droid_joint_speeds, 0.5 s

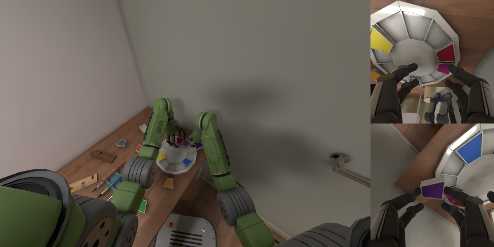R joints -23 -10 64 64 131 131 46, 524 -15 90, 23 8 -97, -33 95 0, 43, tips 18 -29 147, 18 30 147, -18 27 146, -18 -26 146. L joints -3 0 70 37 138 150 -78, 522 101 83, -13 -29 -95, 90 -44 1, 60, tips 18 38 147, 18 -37 147, -18 -36 146, -18 36 146. Torso joints 650. Base. Camera 112 10 715, 66 8 -75, 12 -99 0

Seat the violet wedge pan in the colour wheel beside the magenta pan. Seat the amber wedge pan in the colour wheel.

[-0.03, 0.14, 0.12, -0.39, 0.04, 0.14, -0.91, 0.78, 0.000, 0.000, 0.000, 0.000, 0.000, 0.000, 0.000, 0.000, 0.000, 0.000, 0.000, 0.000, 0.46, -0.45, 0.29, 0.29, -0.20, 0.09, 0.17, 0.52, 0.000, 0.000, 0.000, 0.000, 0.000, 0.000, 0.000, 0.000, 0.000, 0.000, 0.000, 0.000, 0.000, 0.000, 0.000, 0.000]
